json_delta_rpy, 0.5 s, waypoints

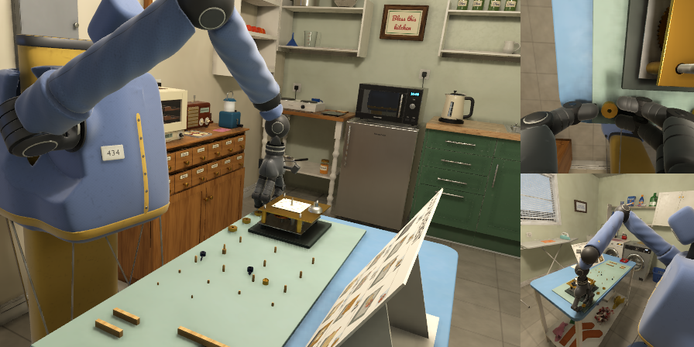R 477 299 14, 0 -1 -100, 12 -99 1, 25, tips 0 -25 159, 15 23 160, -15 23 160. Base. Camera 1141 -782 472, -53 81 -26, 82 57 8

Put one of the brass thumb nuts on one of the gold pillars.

{"arm": {"position": {"x": -0.3, "y": 0.0, "z": -2.3}, "rotation": {"roll": 0.1, "pitch": 0.0, "yaw": 0.0}, "grip": 0.10, "thumb": {"thumb_x": 0.0, "thumb_y": 5.0, "thumb_z": 0.0}, "index": {"index_x": 0.0, "index_y": -5.0, "index_z": 0.0}, "middle": {"middle_x": 0.0, "middle_y": -5.0, "middle_z": 0.0}}, "base": {"forward": -0.1, "left": 0.0, "turn_left": 0.0}}
